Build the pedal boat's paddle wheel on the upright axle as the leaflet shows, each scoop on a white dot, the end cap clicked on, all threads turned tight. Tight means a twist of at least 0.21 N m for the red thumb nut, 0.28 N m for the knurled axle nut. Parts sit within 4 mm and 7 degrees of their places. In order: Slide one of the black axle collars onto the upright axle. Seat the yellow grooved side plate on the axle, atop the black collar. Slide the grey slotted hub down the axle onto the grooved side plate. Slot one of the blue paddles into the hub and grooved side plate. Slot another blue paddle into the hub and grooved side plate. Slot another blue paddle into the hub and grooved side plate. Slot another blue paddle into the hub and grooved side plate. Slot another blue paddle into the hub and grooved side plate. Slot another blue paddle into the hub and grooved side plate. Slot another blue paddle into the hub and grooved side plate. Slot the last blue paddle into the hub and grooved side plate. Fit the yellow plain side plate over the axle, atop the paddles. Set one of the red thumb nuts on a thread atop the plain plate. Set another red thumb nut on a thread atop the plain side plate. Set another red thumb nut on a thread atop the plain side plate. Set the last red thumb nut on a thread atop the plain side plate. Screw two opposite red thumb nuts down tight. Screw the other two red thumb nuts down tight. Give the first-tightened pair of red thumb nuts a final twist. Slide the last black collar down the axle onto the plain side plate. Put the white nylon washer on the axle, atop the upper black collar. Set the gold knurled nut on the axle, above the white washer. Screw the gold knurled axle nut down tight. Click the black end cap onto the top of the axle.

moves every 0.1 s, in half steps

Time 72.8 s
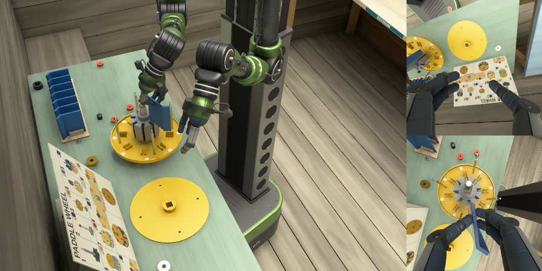C545 R455742526493596527573486567001t500491645i512509647m488509646e469707607 L485710452465594500501500400052t500535645i512466646m488466647e543707529

hold
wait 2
R500500504
hold
hold
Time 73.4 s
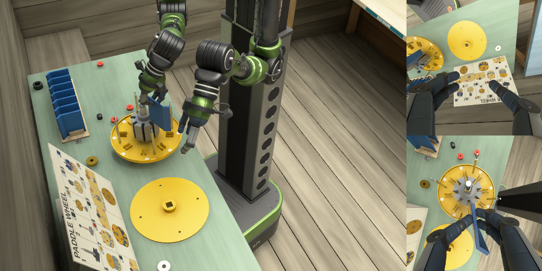C545 R455742527493596527573487567001t500491645i512509647m488509646e469707607 L485710452465594500501500400052t500535645i512466646m488466647e543707529

hold
R497502504499502498500
R494506505497502499500
R494508505
R496508506498502501500
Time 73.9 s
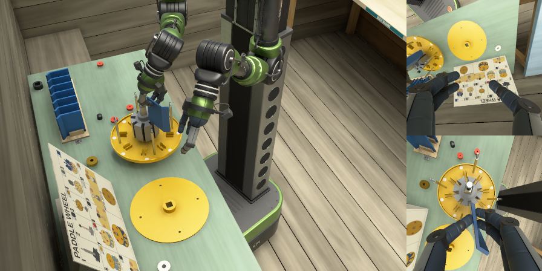C545 R454743527494596526573487567001t500491645i512509647m488509646e469707608 L485710452465594500501500400052t500535645i512466646m488466647e543707529

hold
R501502502
hold
hold
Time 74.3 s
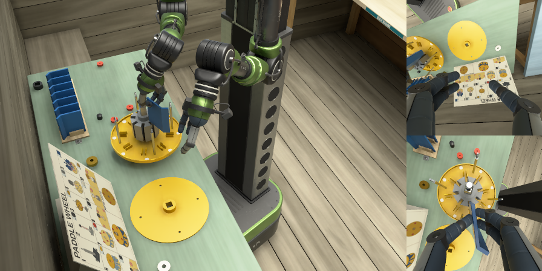C545 R454743527494596526574487566001t500491645i512509647m488509646e469707608 L485710452465594500501500400052t500535645i512466646m488466647e543707529

hold
hold
R502504504
R504510503
R504522503
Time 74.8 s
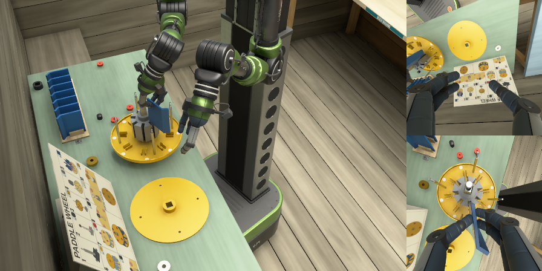C545 R454745527494596526574487566001t500491645i512509647m488509646e469707608 L485710452465594500501500400052t500535645i512466646m488466647e543707529

R501528502
R501524502
hold
R501504502
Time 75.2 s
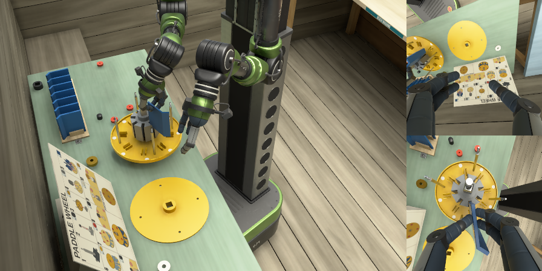C545 R454748527494596526574487566001t500491645i512509647m488509646e469707609 L485710452465594500501500400052t500535645i512466646m488466647e543707529

hold
hold
R501520502
R501540502
R501558502
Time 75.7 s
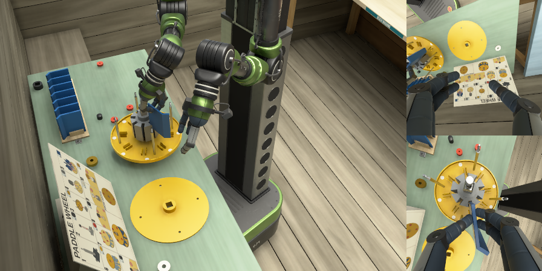C545 R454751527494596526574487566001t500491645i512509647m488509646e469707609 L485710452465594500501500400052t500535645i512466646m488466647e543707529

R501562502
R502564504
R500562504
R500552504
